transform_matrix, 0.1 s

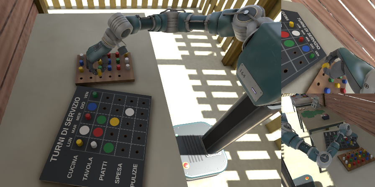R 618 -224 120, 0 1 -100, 99 14 0, 12, tips 16 33 124, 24 61 125, 6 59 125, -10 43 56, -22 42 51. Base. Camera 574 315 715, -16 -55 -82, -98 18 7
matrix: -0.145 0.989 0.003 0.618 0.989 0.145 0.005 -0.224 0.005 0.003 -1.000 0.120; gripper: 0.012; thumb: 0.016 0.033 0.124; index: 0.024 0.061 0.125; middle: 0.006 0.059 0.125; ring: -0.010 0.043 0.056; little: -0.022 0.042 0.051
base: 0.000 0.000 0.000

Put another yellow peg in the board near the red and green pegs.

matrix: -0.178 0.984 0.003 0.616 0.984 0.178 0.001 -0.191 0.001 0.004 -1.000 0.125; gripper: 0.000; thumb: 0.017 0.042 0.121; index: 0.023 0.054 0.123; middle: 0.006 0.055 0.123; little: -0.021 0.041 0.051
